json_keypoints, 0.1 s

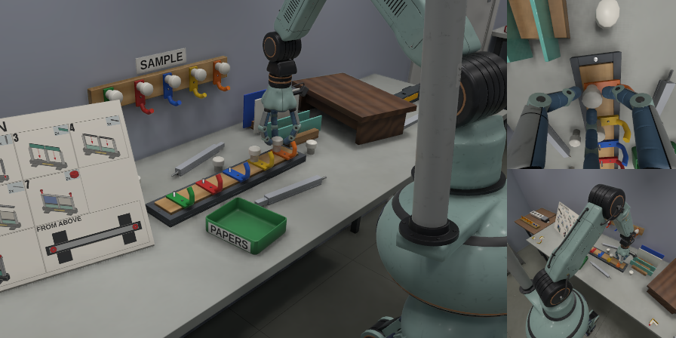R 480 -93 71, -1 0 -100, -80 60 0, 36, tips 0 -26 147, 23 13 147, -22 13 147. Base. Camera -363 905 662, 60 -65 -47, -72 -69 4
{"arm": {"points": [480.5, -93.0, 190.6, 502.3, -110.3, 70.5, 457.0, -76.5, 70.8], "thumb": [0.0, -26.3, 146.6], "index": [22.8, 13.4, 146.5], "middle": [-22.5, 13.2, 146.7]}, "base": [0.0, 0.0, 0.000]}

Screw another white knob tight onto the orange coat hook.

{"arm": {"points": [480.4, -92.9, 190.5, 499.3, -108.1, 70.4, 459.6, -78.3, 70.6], "thumb": [0.0, -21.3, 146.6], "index": [18.8, 10.4, 146.5], "middle": [-18.5, 10.2, 146.7]}}
